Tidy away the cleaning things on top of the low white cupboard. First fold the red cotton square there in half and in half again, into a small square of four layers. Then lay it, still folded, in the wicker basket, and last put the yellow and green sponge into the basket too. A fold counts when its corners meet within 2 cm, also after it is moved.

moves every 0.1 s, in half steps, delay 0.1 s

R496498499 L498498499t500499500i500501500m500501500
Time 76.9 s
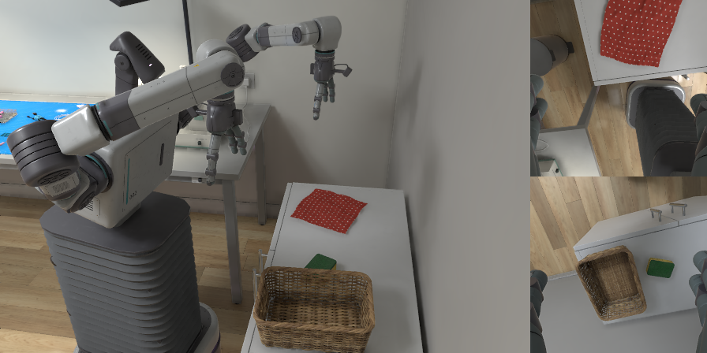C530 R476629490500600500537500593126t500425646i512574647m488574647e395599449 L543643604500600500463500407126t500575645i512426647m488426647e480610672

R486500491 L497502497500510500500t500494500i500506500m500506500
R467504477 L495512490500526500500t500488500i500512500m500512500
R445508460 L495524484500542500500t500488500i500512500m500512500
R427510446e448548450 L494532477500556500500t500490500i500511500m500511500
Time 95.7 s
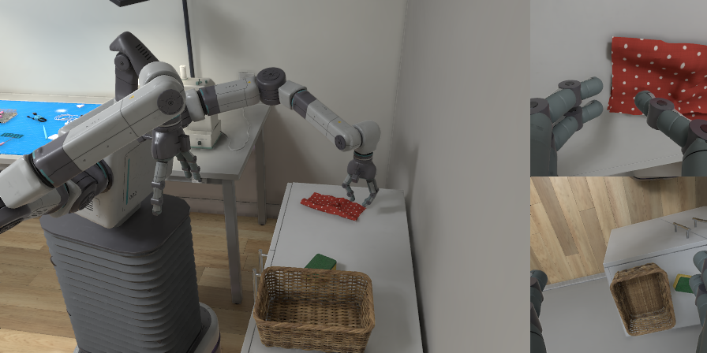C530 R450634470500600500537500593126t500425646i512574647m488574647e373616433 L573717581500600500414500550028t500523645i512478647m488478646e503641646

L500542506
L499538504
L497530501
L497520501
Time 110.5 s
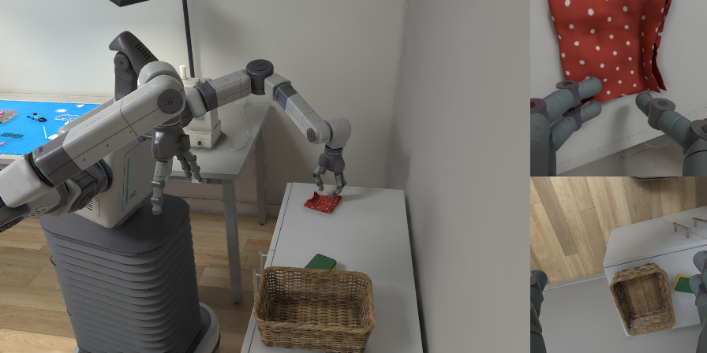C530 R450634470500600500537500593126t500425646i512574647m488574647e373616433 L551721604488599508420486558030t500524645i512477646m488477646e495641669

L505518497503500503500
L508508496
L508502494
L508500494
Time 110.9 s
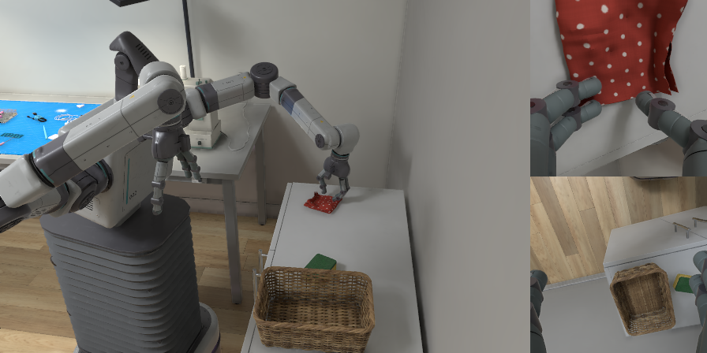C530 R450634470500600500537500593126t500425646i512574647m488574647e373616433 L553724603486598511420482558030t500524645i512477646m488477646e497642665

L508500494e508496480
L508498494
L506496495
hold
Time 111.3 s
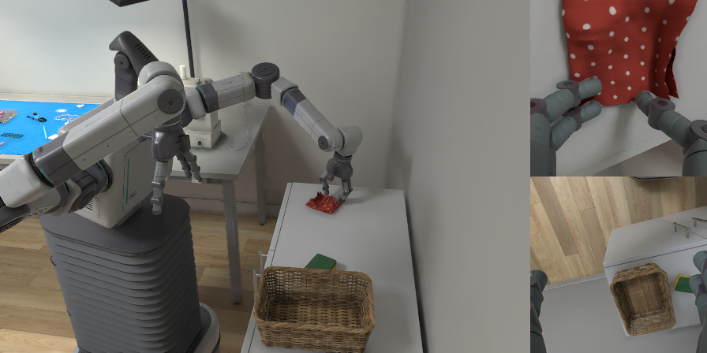C530 R450634470500600500537500593126t500425646i512574647m488574647e373616433 L555725602486598511420482558030t500524645i512477646m488477646e498641663

L499498502
hold
hold
hold
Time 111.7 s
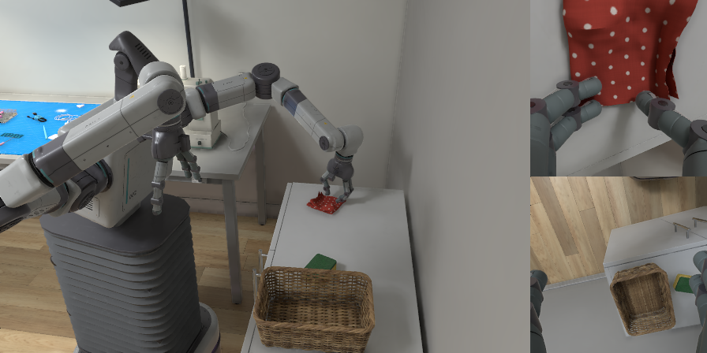C530 R450634470500600500537500593126t500425646i512574647m488574647e373616433 L556725602486598511420483558030t500524645i512477646m488477646e498641663

L497500501
L497504501
L498504499
L501500498
L505500497
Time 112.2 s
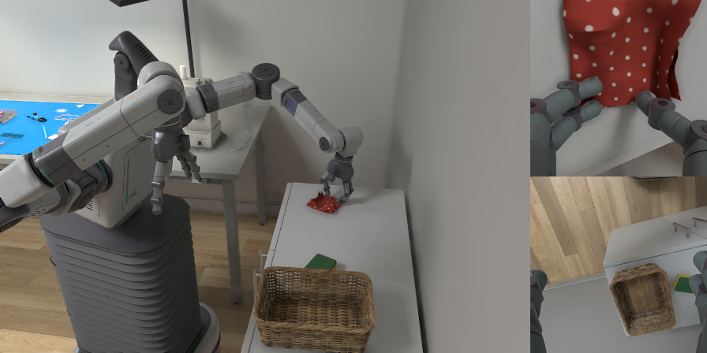C530 R450634470500600500537500593126t500425646i512574647m488574647e373616433 L556725602486598510420483558030t500524645i512478646m488477646e498642663

L508500494i500499501
L509498492i500498501
L506498494
Li500497501
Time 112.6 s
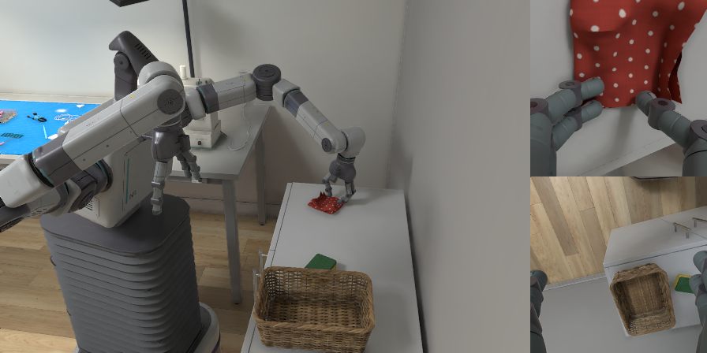C530 R450634470500600500537500593126t500425646i512574647m488574647e373616433 L558726600486598511420483558029t500524645i512479646m488478646e499642660

L500498500i500496501
hold
Li500495502
hold
L497496501
L497482503497500497500i500495502
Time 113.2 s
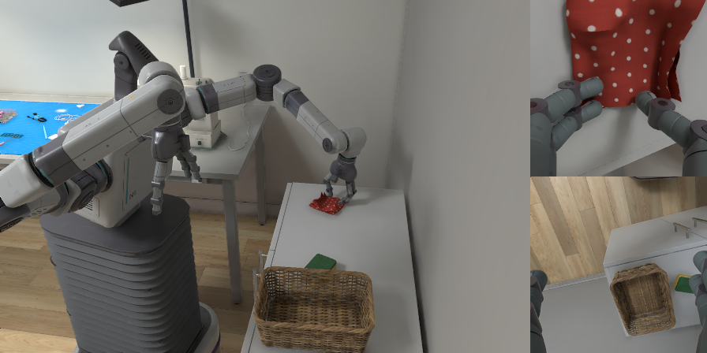C530 R450634470500600500537500593126t500425646i512574647m488574647e373616433 L558725600486599510420483558030t500524645i512477647m488477646e499642660

L492466504494500492500
L486456506491500489500i500499500
L474456509492500487500i500502499
L464470514491500489500
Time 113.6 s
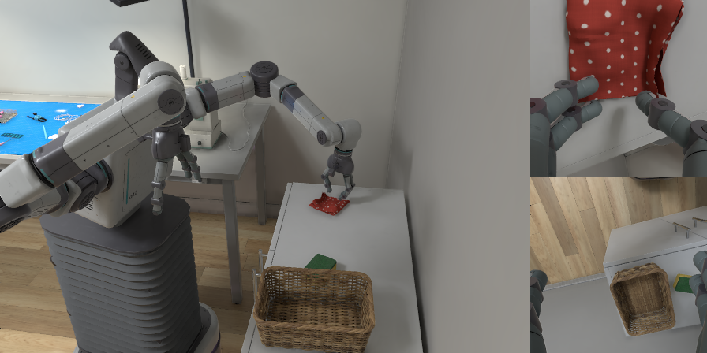C530 R450634470500600500537500593126t500425646i512574647m488574647e373616433 L556718601493600505420491559031t500524645i512475648m488477646e495640668

L455486515493500489500i500502499e469496551
L455494515494500492500
L460494513495500494500
L477496507497500497500
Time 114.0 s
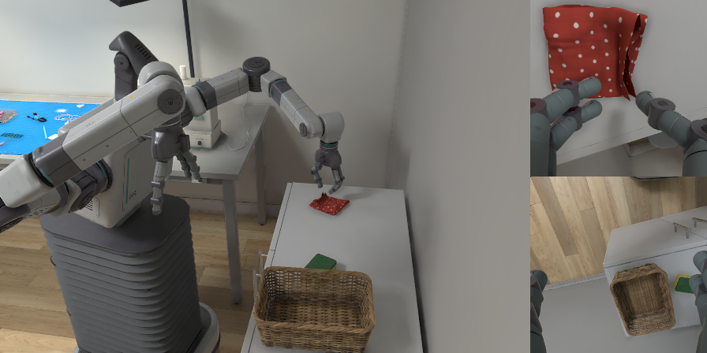C530 R450634470500600500537500593126t500425646i512574647m488574647e373616433 L547716604500600501419499559030t500524645i512477647m488477646e489640679

hold
hold
hold
L497498501
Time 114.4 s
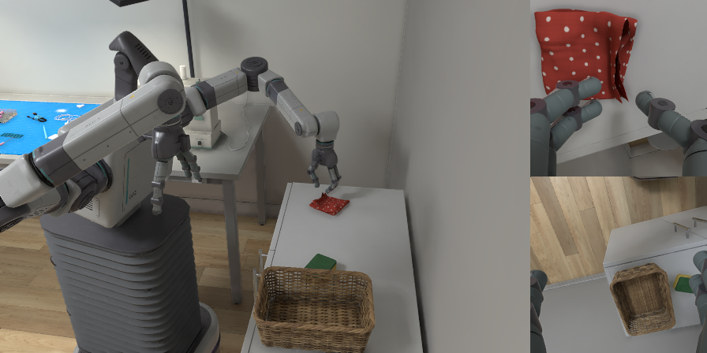C530 R450634470500600500537500593126t500425646i512574647m488574647e373616433 L546717604500600500419500559030t500524645i512477647m488477646e488640680

hold
L497498503
hold
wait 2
L503510503
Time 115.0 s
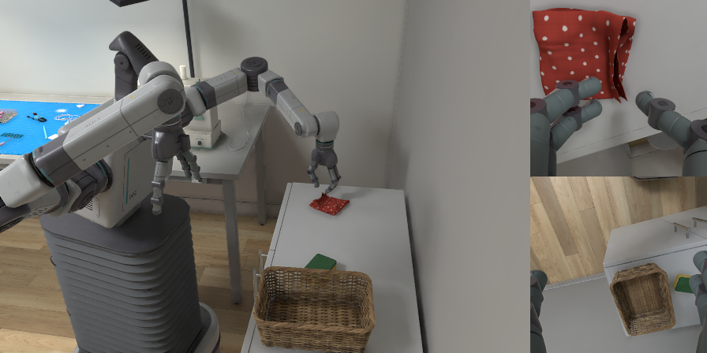C530 R450634470500600500537500593126t500425646i512574647m488574647e373616433 L546717604500600500419500559030t500524645i512477647m488477646e488640680

L505522504
L506530502
L504530499
L502528501
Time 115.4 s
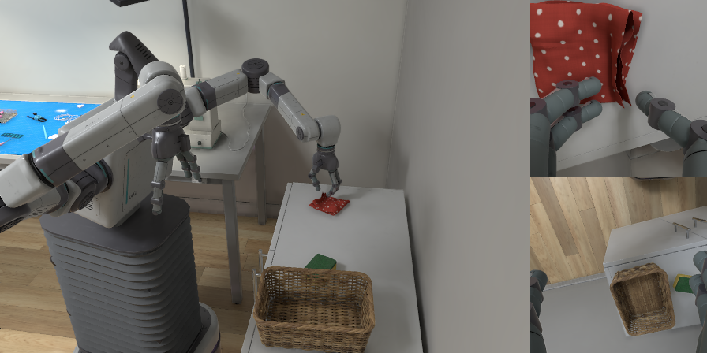C530 R450634470500600500537500593126t500425646i512574647m488574647e373616433 L548723605500600500419500559030t500524645i512477647m488477646e489642679

L500522500
L500512500
hold
hold
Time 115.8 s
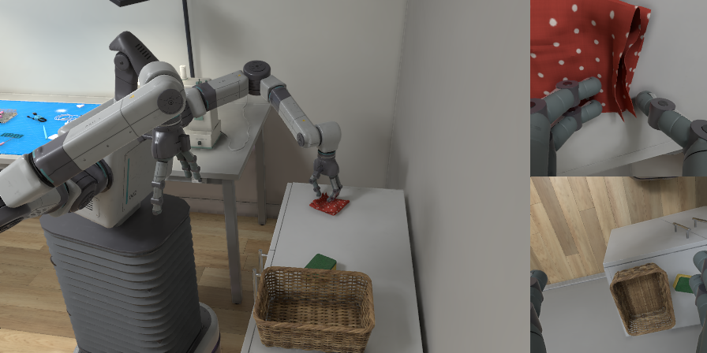C530 R450634470500600500537500593126t500425646i512574647m488574647e373616433 L548726604500600500419500559030t500524645i512477647m488477646e490643679

hold
hold
hold
L498496499
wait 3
Lt500496500i500505500m500505500
hold
Lt500496500i500505500
Lt500496500i500505500m500505500
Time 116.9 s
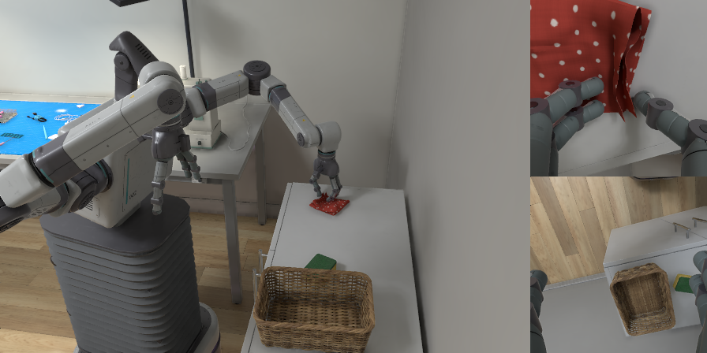C530 R450634470500600500537500593126t500425646i512574647m488574647e373616433 L548726604500600500419500559023t500521645i512480647m488481646e490643678

Lt500496500i500505500m500505500
Lt500496500i500505500
Lt500496500i500505500m500505500
Lt500496500i500505500m500505500
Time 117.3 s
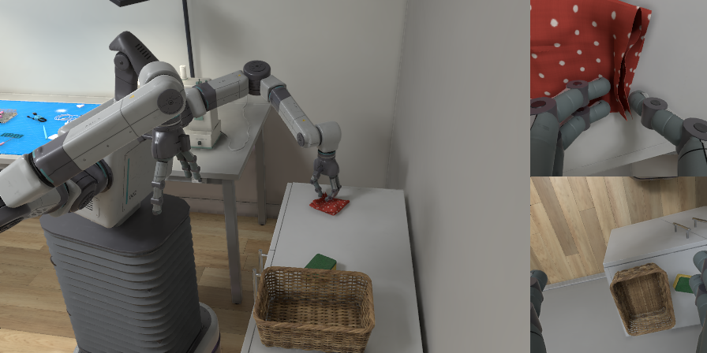C530 R450634470500600500537500593126t500425646i512574647m488574647e373616433 L548726604500600500419500559014t500516645i512486647m488486646e490643678

Lt500496500i500505500m500505500
Lt500496500i500505500m500505500
Lt500496500i500505500m500505500
Lt500496500i500506500m500505500
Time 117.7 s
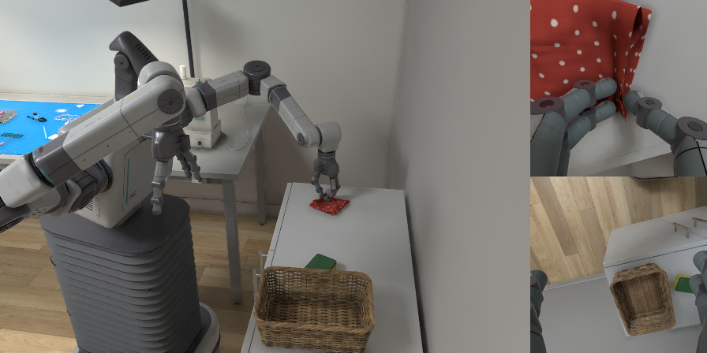C530 R450634470500600500537500593126t500425646i512574647m488574647e373616433 L548726604500600500419500559003t500512645i512491647m488492647e490643678

Lt500496500i500506500m500505500
Lt500496500i500506500m500505500
Lt500495500m500505500
Li500504499
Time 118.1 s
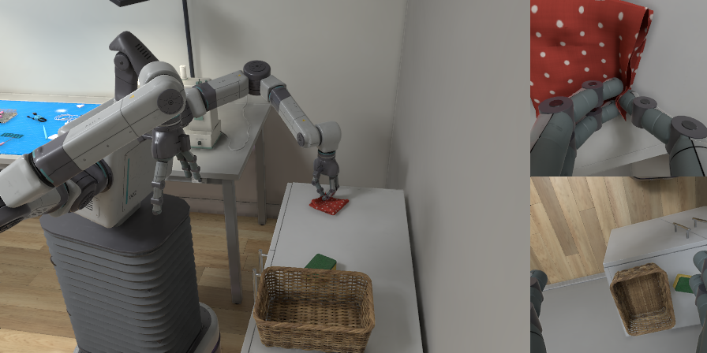C530 R450634470500600500537500593126t500425646i512574647m488574647e373616433 L548726604500600500419500559000t500509647i512496648m488496648e490643678

Lt500497498
Lt500493497i500507497m500507497
Lt500490495i500510496m500509496
Lt500488495i500510495m500510495
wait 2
Li500509496
L498492499495500494500
L500482500490500486500
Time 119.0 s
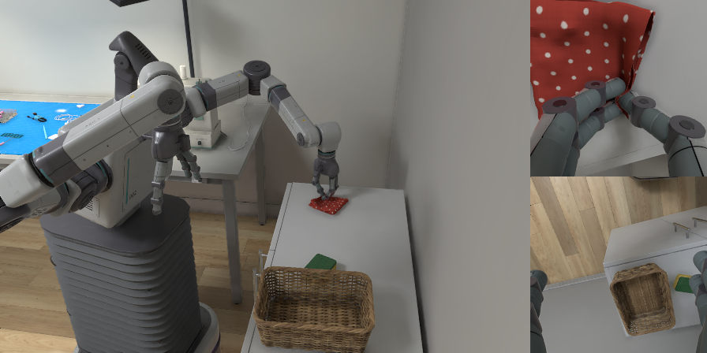C530 R450634470500600500537500593126t500425646i512574647m488574647e373616433 L548726604501600499419502559000t500509646i512498648m488497648e489644679

L502474501484500478500e472504537
L503474499481500475500e470502537
L503478497481500473500e467508538
L505480497481500473500e468516536
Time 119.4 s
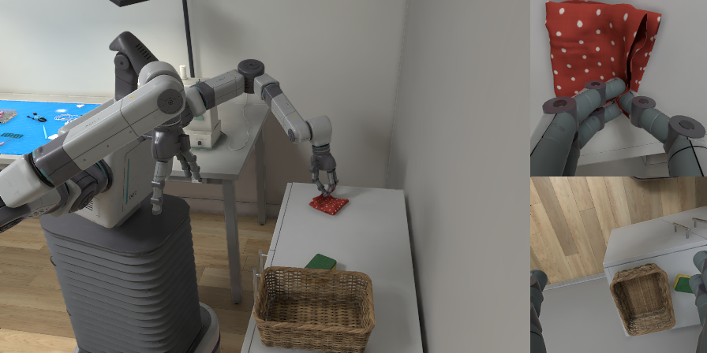C530 R450634470500600500537500593126t500425646i512574647m488574647e373616433 L550721604518597487421522558000t500508646i512498648m488497648e482645688

L503482497482500476500
L503484497482500478500
L503486499487500481500
hold
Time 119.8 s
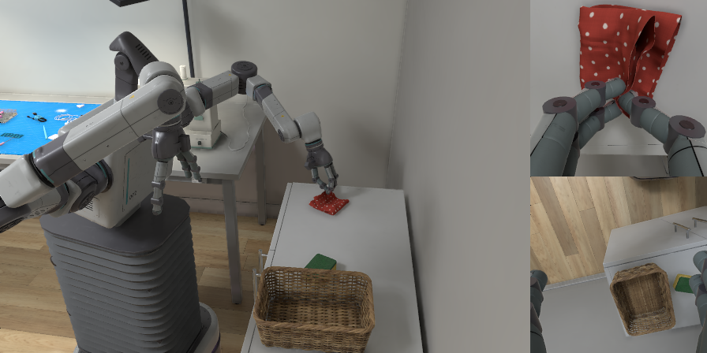C530 R450634470500600500537500593126t500425646i512574647m488574647e373616433 L551718603533591476426541554000t500508646i512498648m488497648e475649695

L498496499499500497500
hold
hold
hold
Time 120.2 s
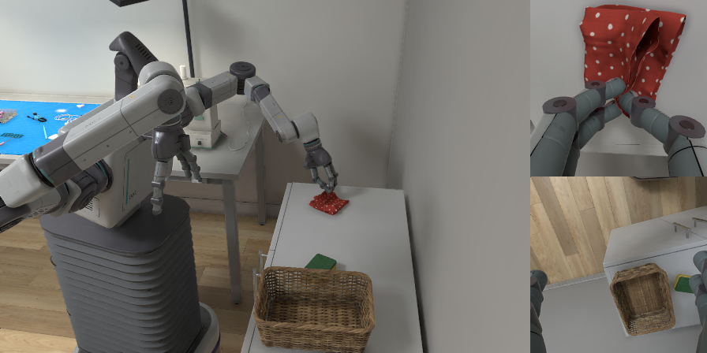C530 R450634470500600500537500593126t500425646i512574647m488574647e373616433 L551718603534591475427542554000t500508646i512498648m488497648e475649695

Lm500497500
hold
Lm500497500
Lm500493502
Lm500493502
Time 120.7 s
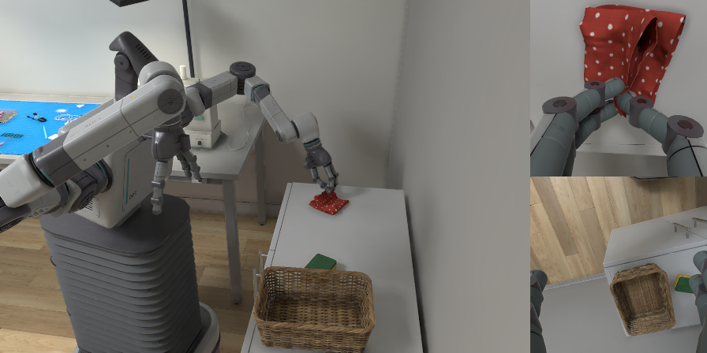C530 R450634470500600500537500593126t500425646i512574647m488574647e373616433 L551718603534591475427542554000t500506646i512497648m488492648e475649695

Lm500493502
Lm500493502
Lm500493502
Lm500493502
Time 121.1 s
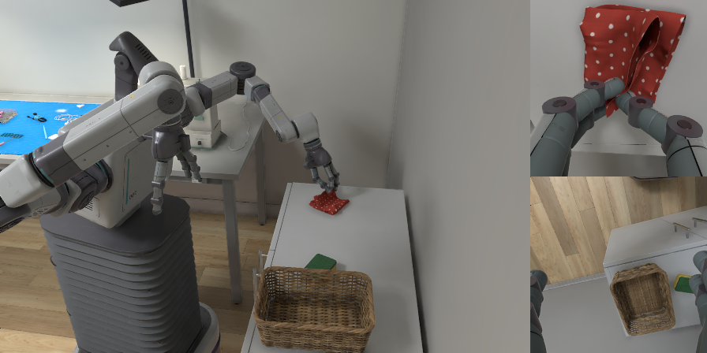C530 R450634470500600500537500593126t500425646i512574647m488574647e373616433 L551718603534591475427542554000t500506646i512497648m488482651e475649695

Lm500493501
Lm500493501
Lm500493501
L497500501m500493501
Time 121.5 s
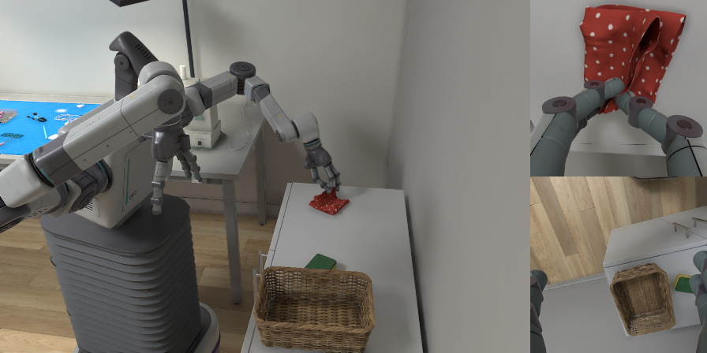C530 R450634470500600500537500593126t500425646i512574647m488574647e373616433 L551718603534591475427542554003t500506646i512497648m488474653e475649695

L497508501m500493501
L495520503501500503500m500494500
L495526503m500495500
L495526503503500503500m500495500
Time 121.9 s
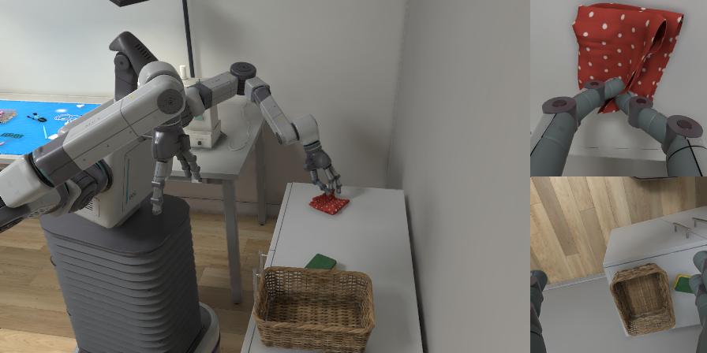C530 R450634470500600500537500593126t500425646i512574647m488574647e373616433 L550723603533591476426541554007t500506646i512497648m488468653e476649694

L497524501503500503500m500495500
L498520499503500505500m500495500
L497512501m500495500
Lm500495499
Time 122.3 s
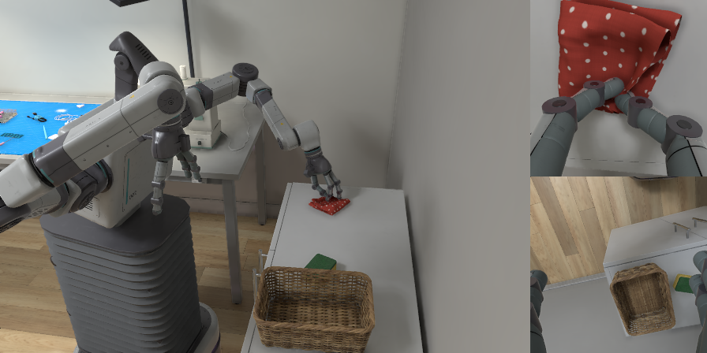C530 R450634470500600500537500593126t500425646i512574647m488574647e373616433 L550726603530593477425538555009t500505645i512496648m488462653e477650693

L497502501m500496499
Lm500495499
Lm500494499
L498502499501500503500m500494499
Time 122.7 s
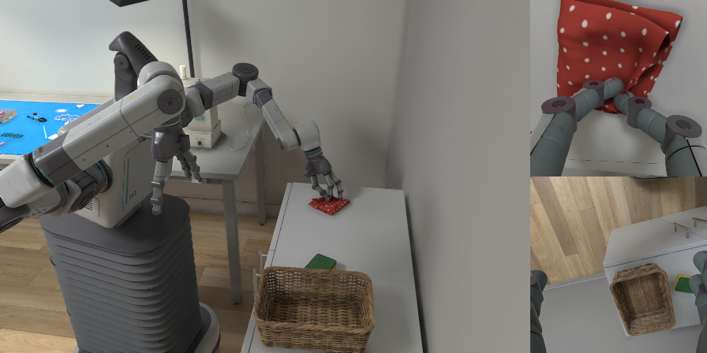C530 R450634470500600500537500593126t500425646i512574647m488574647e373616433 L550726603530593477425538555011t500504645i512496648m488457652e477650693

L500502500503500503500m500494499
L500502500505500506500m500494499
L500502500506500508500m500494499
L500502500508500509500m500494499
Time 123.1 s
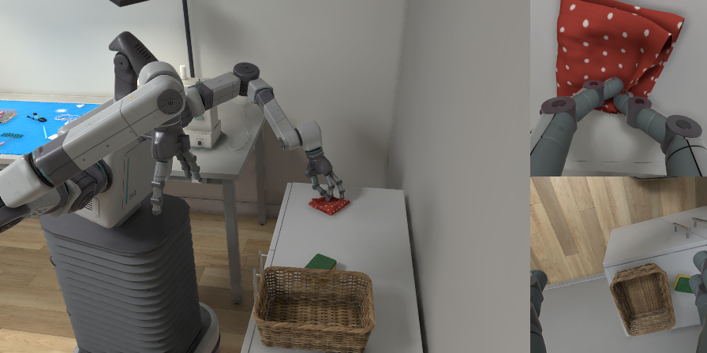C530 R450634470500600500537500593126t500425646i512574647m488574647e373616433 L551726603526595481424533556015t500504645i512496648m488450651e479649691

L500502500509500511500m500494499
L500500500510500514500m500494499
L500500500510500514500m500494499
L502500501510500514500e527482467
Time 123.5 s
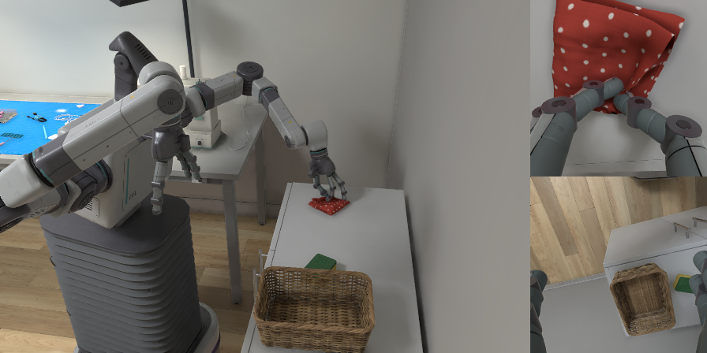C530 R450634470500600500537500593126t500425646i512574647m488574647e373616433 L551726603519597486422523558018t500504645i512496648m488444650e483647687

L501500498510500514500m500496498
L500500500510500514500m500496498
L500500500510500514500m500496498
L502500501510500514500m500494498
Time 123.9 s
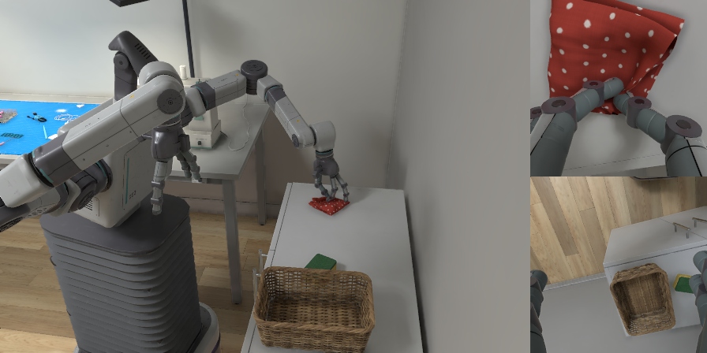C530 R450634470500600500537500593126t500425646i512574647m488574647e373616433 L551726602509599493420512559020t500504645i512496648m488439648e488644681

L501500498508500513500
L500500500509500511500
L498500499508500509500
L498500499505500506500
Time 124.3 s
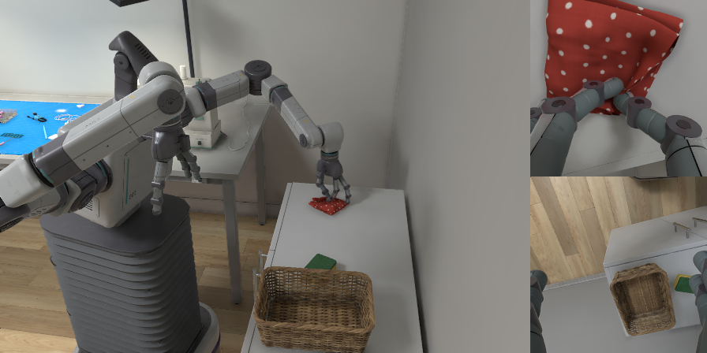C530 R450634470500600500537500593126t500425646i512574647m488574647e373616433 L552726602501600499419501559022t500504645i512496648m488435647e491642676

L497500501503500503500
hold
hold
L499502502503500503500
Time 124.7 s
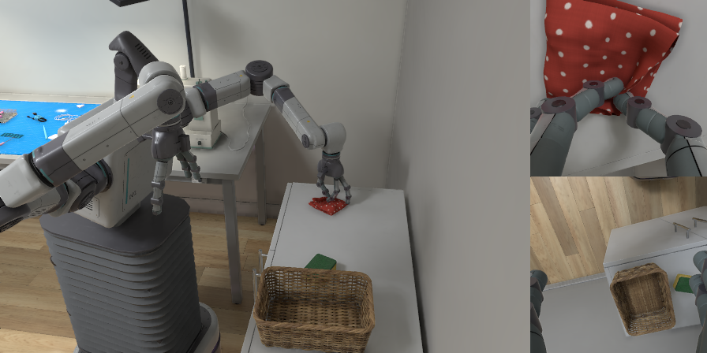C530 R450634470500600500537500593126t500425646i512574647m488574647e373616433 L552726602500600500419500559022t500504645i512496648m488435646e492642675

L499502502505500506500
L497502501503500505500
hold
L497502501
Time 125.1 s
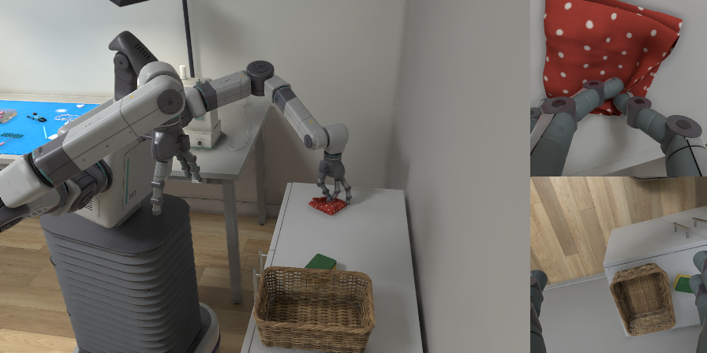C530 R450634470500600500537500593126t500425646i512574647m488574647e373616433 L552726602497600502419497559021t500504645i512496648m488435647e493642673

hold
Lm500502501
hold
hold
Lm500501501
hold
hold
Lm500499500
hold
hold
Lm500499500
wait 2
L494502505493500489500m500499500
L492502506486500479500
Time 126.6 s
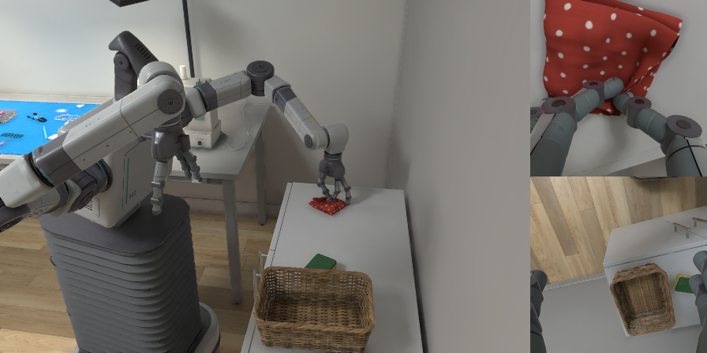C530 R450634470500600500537500593126t500425646i512574647m488574647e373616433 L552726602500600500419500559022t500504645i512496648m488435648e492642675

L491502510479500473500m500499500
L491504508478500470500m500499500e460516555
L491504508480500471500m500499500
L490502505481500473500m500499500
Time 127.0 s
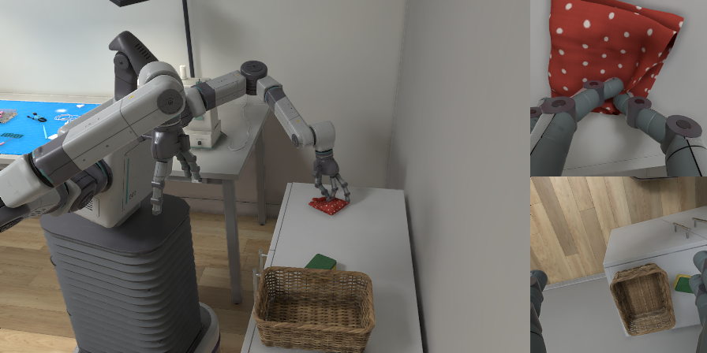C530 R450634470500600500537500593126t500425646i512574647m488574647e373616433 L551726603517598487421522558022t500504645i512496648m488433648e483646687

L492502504487500481500m500499500
Lm500499500
Lm500499500
Lm500499500
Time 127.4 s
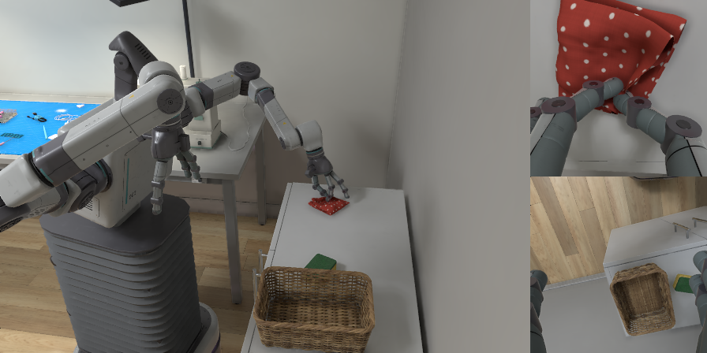C530 R450634470500600500537500593126t500425646i512574647m488574647e373616433 L551726603528594480424534556023t500504645i512496648m488432648e479648691

Lm500499499
Lm500501500
hold
Lm500502500
hold
Lm500502500
Lm500502500
Lm500502500
Lm500502500
Lm500502500
Lm500503500
hold
Lm500503500
L497502501499500502500
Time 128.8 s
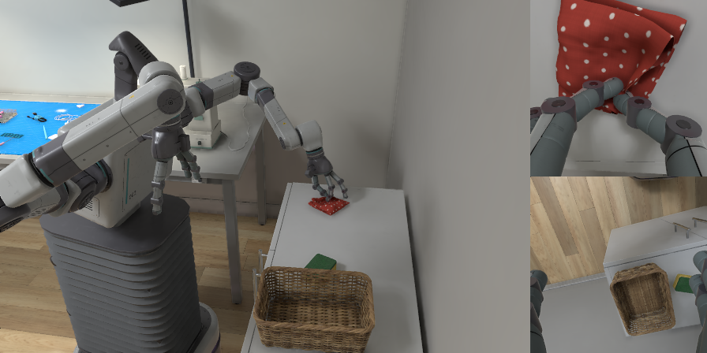C530 R450634470500600500537500593126t500425646i512574647m488574647e373616433 L551726603528594480424534556020t500504645i512496648m488439647e479648691

L500502500505500510500m500502500
L503500499513500519500m500502500
L503500497518500522500m500502500
L503500497518500522500m500502500
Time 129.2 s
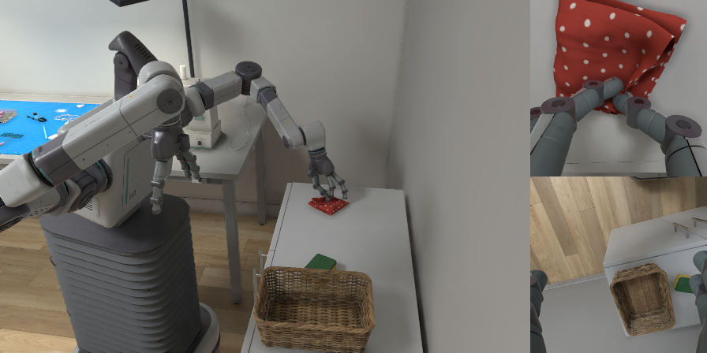C530 R450634470500600500537500593126t500425646i512574647m488574647e373616433 L551726603520597485422525557018t500504645i512496648m488441647e484646686

L503500499516500522500m500502500
L503500499513500519500m500502500
L501500498510500514500m500502500
L498500499508500509500m500502500
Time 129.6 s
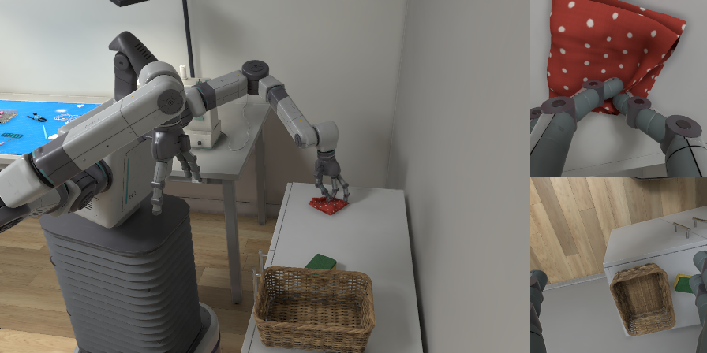C530 R450634470500600500537500593126t500425646i512574647m488574647e373616433 L552726602505600496419506559017t500504645i512496648m488443647e490643678

L498502499505500506500m500502500
L497502501
Lm500502500
hold
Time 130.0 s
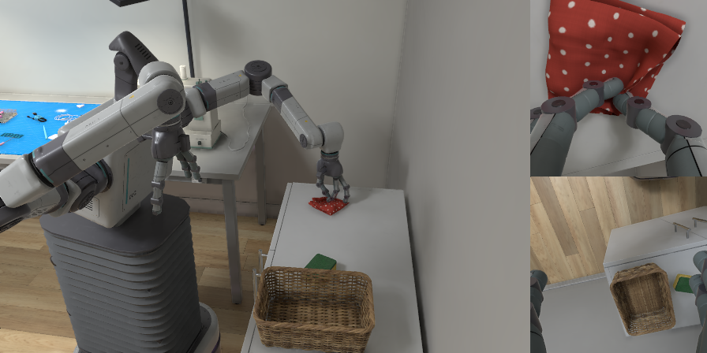C530 R450634470500600500537500593126t500425646i512574647m488574647e373616433 L552726602503600498419503559016t500504644i512496648m488445647e491643677

L497502501499500497500e501492496
L494502505492500487500m500502499e488502517
L492502506484500476500
L491502510480500471500
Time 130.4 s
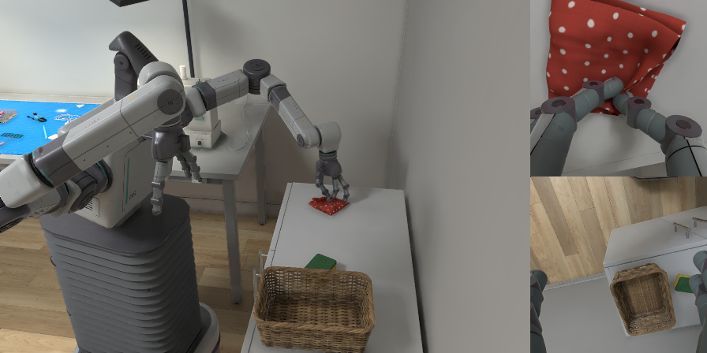C530 R450634470500600500537500593126t500425646i512574647m488574647e373616433 L551726602511599492420513559015t500504645i512496648m488447647e487643682

L491504510478500470500
L489504507476500469500
L490502505477500472500
L492502504485500481500
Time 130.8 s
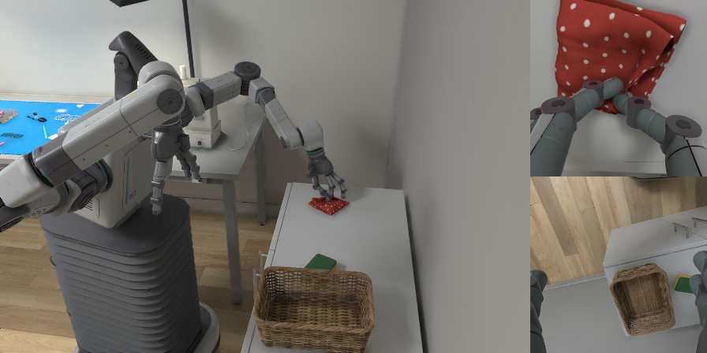C530 R450634470500600500537500593126t500425646i512574647m488574647e373616433 L550726603533591476426541554015t500504644i512496648m488448646e477650693

hold
L501502498506500508500
L503500497516500522500
L506500495522500530500e556462442
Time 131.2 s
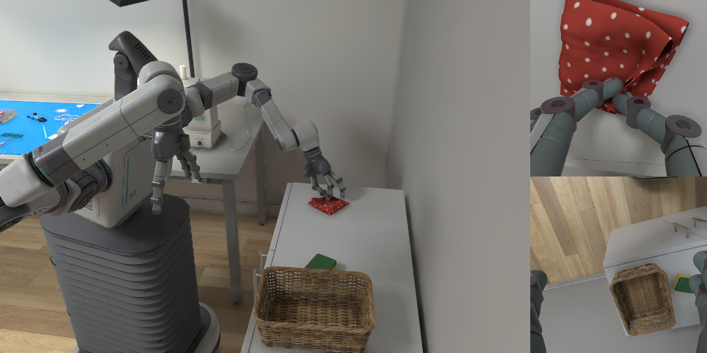C530 R450634470500600500537500593126t500425646i512574647m488574647e373616433 L551726603525595481423532556015t500503644i512496648m488448646e479649691

L506498495523500532500
L504498495524500531500
L503500497523500528500
L503500499518500522500
